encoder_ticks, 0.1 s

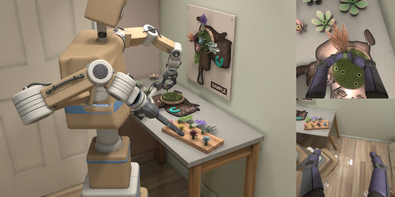R joints 77 121 -45 139 -57 36 -173, 263 -391 411, 53 42 -74, 61 -79 -1, 126, tips 0 -74 146, 0 74 147. L joints 79 63 -119 58 -64 -9 -71, 284 697 76, -16 41 -90, 95 33 -3, 6, tips 0 11 145, 0 -12 146. Torso joints 552. Base. Camera 256 -1435 983, -4 91 -42, 100 3 -3
2924,3426,1539,3627,1396,2459,84,126,0,-74,146,0,74,147,2951,2761,698,2704,1324,1942,1245,6,0,11,145,0,-12,146,552,0,0,2048

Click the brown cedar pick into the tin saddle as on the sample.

2924,3427,1539,3627,1396,2459,84,126,0,-74,146,0,74,147,2936,2753,698,2693,1336,1947,1246,0,0,-9,135,0,18,130,552,0,0,2048
